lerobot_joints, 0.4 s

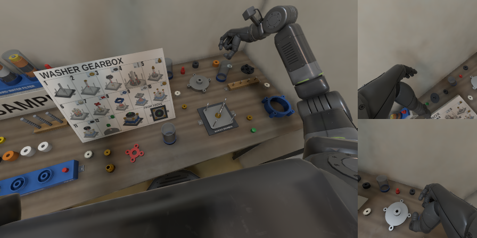R joints 49 50 -25 87 71 -73 23, 571 -318 184, -2 42 -91, 100 2 -1, 21, tips 17 22 106, 17 72 107, 6 44 74, -10 40 66, -21 39 59. L joints 116 0 -52 46 53 -107 37, 571 23 528, 0 0 -100, -100 0 0, 96, tips 15 12 123, 21 -106 124, 4 -106 125, -13 -107 122, -28 -104 102. Torso joints 311. Base. Head -12 59. Camera 77 -18 564, 48 -10 -87, -21 -98 0
{"right_j1.pos": 49.4, "right_j2.pos": 49.8, "right_j3.pos": -25.0, "right_j4.pos": 86.8, "right_j5.pos": 70.9, "right_j6.pos": -73.4, "right_j7.pos": 22.8, "right_grip.pos": 22, "right_thumb_x.pos": 17.0, "right_thumb_y.pos": 21.8, "right_thumb_z.pos": 106.1, "right_index_x.pos": 16.8, "right_index_y.pos": 71.8, "right_index_z.pos": 107.3, "right_middle_x.pos": 6.4, "right_middle_y.pos": 43.6, "right_middle_z.pos": 73.8, "right_ring_x.pos": -9.7, "right_ring_y.pos": 40.5, "right_ring_z.pos": 66.1, "right_little_x.pos": -21.3, "right_little_y.pos": 38.8, "right_little_z.pos": 59.2, "left_j1.pos": 116.4, "left_j2.pos": -0.5, "left_j3.pos": -52.1, "left_j4.pos": 46.2, "left_j5.pos": 53.5, "left_j6.pos": -106.7, "left_j7.pos": 36.8, "left_grip.pos": 100, "left_thumb_x.pos": 15.0, "left_thumb_y.pos": 12.0, "left_thumb_z.pos": 123.1, "left_index_x.pos": 21.1, "left_index_y.pos": -105.7, "left_index_z.pos": 124.2, "left_middle_x.pos": 4.0, "left_middle_y.pos": -106.2, "left_middle_z.pos": 125.3, "left_ring_x.pos": -12.5, "left_ring_y.pos": -106.9, "left_ring_z.pos": 121.5, "left_little_x.pos": -28.1, "left_little_y.pos": -104.4, "left_little_z.pos": 102.2, "t1.pos": 311.0, "forward.pos": 0.0, "left.pos": 0.0, "turn_left.pos": 0.0, "pan.pos": -11.9, "tilt.pos": 58.9}

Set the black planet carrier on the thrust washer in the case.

{"right_j1.pos": 49.1, "right_j2.pos": 50.1, "right_j3.pos": -24.8, "right_j4.pos": 87.5, "right_j5.pos": 70.9, "right_j6.pos": -73.4, "right_j7.pos": 23.2, "right_grip.pos": 22, "right_thumb_x.pos": 16.9, "right_thumb_y.pos": 21.9, "right_thumb_z.pos": 106.1, "right_index_x.pos": 16.8, "right_index_y.pos": 71.8, "right_index_z.pos": 107.3, "right_middle_x.pos": 6.5, "right_middle_y.pos": 43.5, "right_middle_z.pos": 73.5, "right_ring_x.pos": -9.8, "right_ring_y.pos": 40.0, "right_ring_z.pos": 65.5, "right_little_x.pos": -21.1, "right_little_y.pos": 38.7, "right_little_z.pos": 58.6, "left_j1.pos": 116.4, "left_j2.pos": -0.2, "left_j3.pos": -52.0, "left_j4.pos": 47.1, "left_j5.pos": 53.6, "left_j6.pos": -107.1, "left_j7.pos": 37.2, "left_grip.pos": 100, "left_thumb_x.pos": 15.0, "left_thumb_y.pos": 12.0, "left_thumb_z.pos": 123.1, "left_index_x.pos": 21.1, "left_index_y.pos": -105.7, "left_index_z.pos": 124.2, "left_middle_x.pos": 4.0, "left_middle_y.pos": -106.2, "left_middle_z.pos": 125.3, "left_ring_x.pos": -12.5, "left_ring_y.pos": -106.9, "left_ring_z.pos": 121.5, "left_little_x.pos": -28.1, "left_little_y.pos": -104.4, "left_little_z.pos": 102.2, "t1.pos": 311.0, "forward.pos": 18.8, "left.pos": -4.5, "turn_left.pos": 0.0, "pan.pos": -11.9, "tilt.pos": 58.8}
